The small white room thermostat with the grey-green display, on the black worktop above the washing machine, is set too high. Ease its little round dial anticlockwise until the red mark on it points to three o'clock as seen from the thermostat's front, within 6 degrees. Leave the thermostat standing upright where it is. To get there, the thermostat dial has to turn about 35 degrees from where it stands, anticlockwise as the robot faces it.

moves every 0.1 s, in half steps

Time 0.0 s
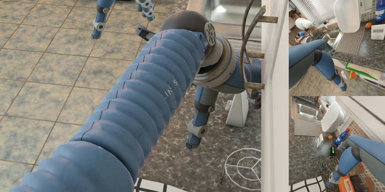C541 R538663411500600500583500555154t526483696i537667699m507668700r478668694e459592295 L478676533500600500417500445154t526517696i537333698m507332700r478331694e370531518

R496496499 L496498499
Rt511506502i500505498m500501500
Rt559542501i503524489m500514498r499506498
R496496501t592589479i506545473m500536493r498519493
Rt579627447i509553462m501554481r494546477
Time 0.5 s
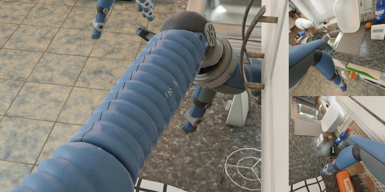C541 R538663411500600500583500555138t589524696i540690688m507686698r477676691e459592295 L478676533500600500417500445154t526517696i537333698m507332700r478331694e370531518

Rt515634426i506535471m501556468r494546474
Rt471595443m501530479r494536473
Rt470542476i501507492m500515486r497514487
Rt484510497i502505494m500503498
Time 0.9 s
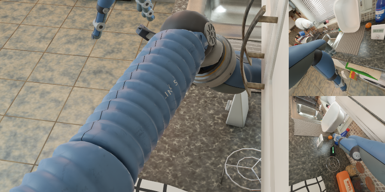C541 R538663412500600500583500555043t601660621i545720665m508738669r470727660e459592295 L478677533500600500417500445154t526517696i537333698m507332700r478331694e370531518

Rt495492512i503493506m500456528r501481516
Rt487482521i504479517m501367524r506405533
Rt474473524i504465523m501334457r510345487
Rt464473517i503473516m501384410r510366420
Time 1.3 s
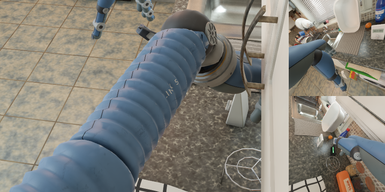C541 R538663411499600500583501555000t583643644i550697684m509602686r477623690e460591295 L478676533500600500417500445154t526517696i537333698m507332700r478331694e370531518

Rt472485508r505437405
Rt487494502i500491503r502492446
Rt497496500m500500489
Rt500496501i499496501m500502492
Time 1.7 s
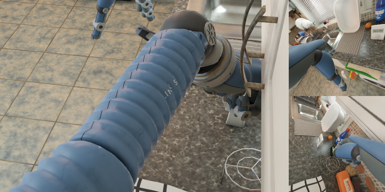C541 R538663411500600500583500555000t556628651i550677693m509563609r482560595e460592295 L477676533500600500417500445154t526517696i537333698m507332700r478331694e370531518

R492498515500504500500t500496501 L496498501
R488502535501510502500t499498500
R479506566499520504500
R472512591498528507500
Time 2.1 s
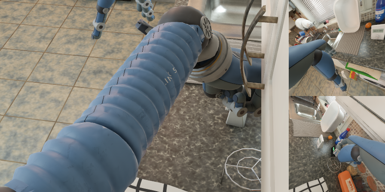C541 R536664417498600501586501550000t556624651i550676693m509565604r482560595e462586300 L477676533500600500417500445154t526517696i537333698m507332700r478331694e370531518

R469514607498534507500e556402629
R467518613498536507500e556414642
R467520613501536508500
R467522613501534508500
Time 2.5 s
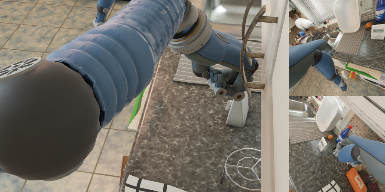C541 R531668436493600500595507530000t556624651i550676693m509565604r482560595e471569324 L478677533500600500417500445154t526517696i537333698m507332700r478331694e370531518

R469524613501534508500
R471524612501534508500e538470658
R471528612501534508500e534486657
R471532612501534508500e529498655
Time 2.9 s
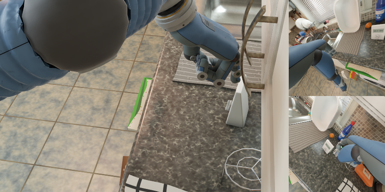C541 R526673456486599501599514508000t556624651i550676693m509565604r482560595e477561351 L477676533500600500417500445154t526517696i537333698m507332700r478331694e370531518

R472538610500534506500e524508654
R476544609502534506500e519520651
R481552598502534506500e516532642
R486558588502532506500e514544628
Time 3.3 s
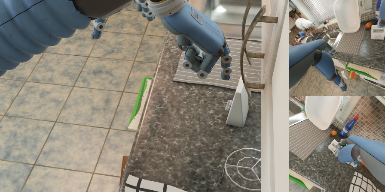C541 R522681476481598504597519486000t556624651i550676693m509565604r482560595e480562378 L477677533500600500417500445154t526517696i537333698m507332700r478331694e370531517

R492560568502528506500e515550605
R498558545501524504500e513552580
R503548522503518503500
R505534509503512501500
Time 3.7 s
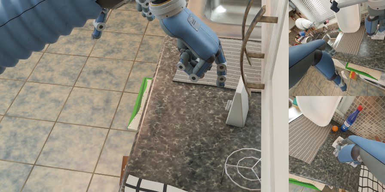C541 R521692486478597506593523470000t556624651i550676693m509565604r482560595e481569394 L478677533500600500417500445154t526517696i537333698m507332700r478331694e370531517

R503518501
R500504500
hold
hold
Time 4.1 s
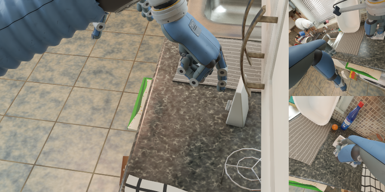C541 R522695486478597508592523468000t556624651i550676693m509565604r482560595e482571395 L477676533500600500417500445154t526517696i537333698m507332700r478331694e370531517

hold
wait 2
R496494499
R494492500
hold
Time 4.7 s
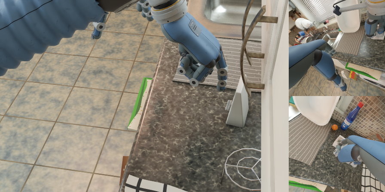C541 R522695486478597508592523468000t556624651i550676693m509565604r482560595e482570394 L478677533500600500417500445154t526517696i537333698m507332700r478331694e370531518

hold
hold
R509508495
R520518489
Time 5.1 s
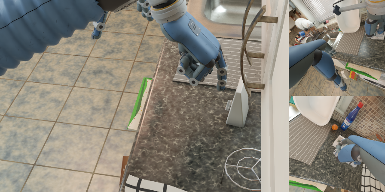C541 R522695486478597508592523468000t556624651i550676693m509565604r482560595e482570394 L477676533500600500417500445154t526517696i537333698m507332700r478331694e370531518

R525524488
R520524489500502500500
R511518494
R504512499
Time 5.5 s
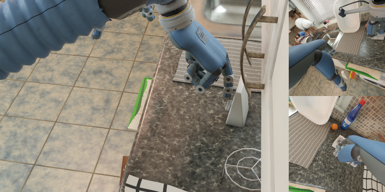C541 R526700484477597508591524467000t556624651i550676693m509565604r482560595e483573394 L478677533500600500417500445154t526517696i537333698m507332700r478331694e370531518

R499506503
R497506503
R497506503
R497506503500500500500e507524510
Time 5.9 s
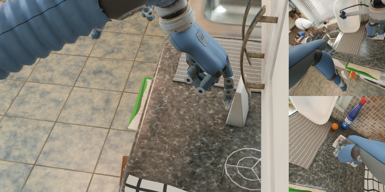C541 R527701484478597508592523467000t556624651i550676693m509565604r482560595e483574395 L477676533500600500417500445154t526517696i537333698m507332700r478331694e370531518

R497504503
R497504503
hold
Ri501500500
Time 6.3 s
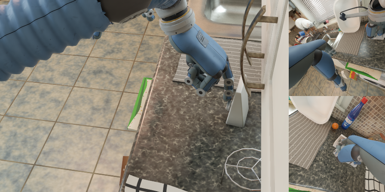C541 R527703485478597508591523467000t556624651i550676693m509565604r482560595e484576396 L478677533500600500417500445154t526517696i537333698m507332700r478331694e370531518

R496498501
hold
hold
hold
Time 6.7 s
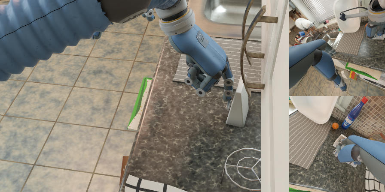C541 R527703485478597508591523467000t556624651i551676693m509565604r482560595e484576396 L477676533500600500417500445154t526517696i537333698m507332700r478331694e370531518

Ri499500500
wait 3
R496490501
R496484499
R492470501
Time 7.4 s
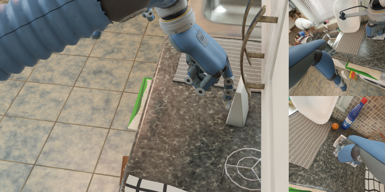C541 R527702485478597508591524467000t556624651i550676693m509565604r482560595e484575396 L478677533500600500417500445154t526517696i537333698m507332700r478331694e370531518

R485458499
R467438496e493476490
R447422492e488464481
R426414486e482454476
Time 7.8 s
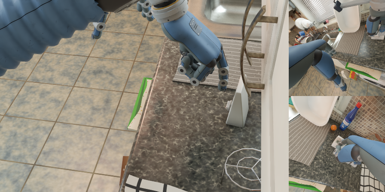C541 R521691484479597509592523467000t556624651i550676693m509565604r482560595e482569392 L478677533499600500417500445154t526517696i537333698m507332700r478331694e370531518

R414416481e478450476
R405422480e478452478
R405430478e479456480
R419446482e483468487
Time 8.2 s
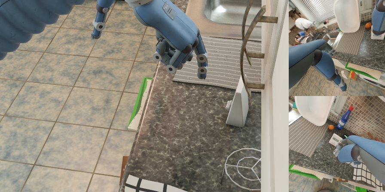C541 R505678480480597509592522467000t556624651i550676693m509565604r482560595e477558386 L477676533499600500417500445154t526517696i537333698m507332700r478331694e370531518

R441462485e489484493
R467480494
R485490499
hold
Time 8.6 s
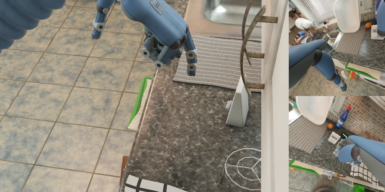C541 R499674479479597508592523467000t556624651i550676693m509565604r482560595e474554384 L478677533500600500417500445154t526517696i537333698m507332700r478331694e370531518

hold
hold
hold
hold
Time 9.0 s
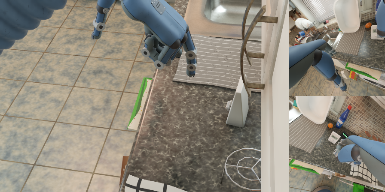C541 R499674479478597508591524467000t556624651i550676693m509565604r482560595e474554384 L477676533500600500417500445154t526517696i537333698m507332700r478331694e370531518

hold
R496498501
hold
hold
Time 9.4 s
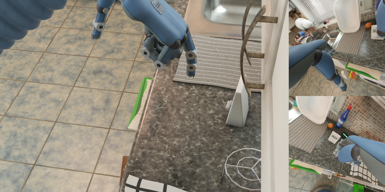C541 R499675479478597508591524467000t556624651i550676693m509565604r482560595e475555384 L478677533500600500417500445154t526517696i537333698m507332700r478331694e370531518

hold
R496496501
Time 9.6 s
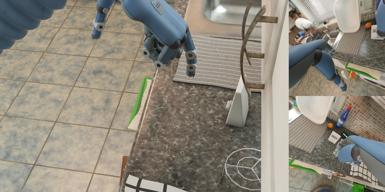C541 R499675479478597508591524467000t556624651i550676693m509565604r482560595e475555384 L477677533500600500417500445154t526517696i537333698m507332700r478331694e370531518

done
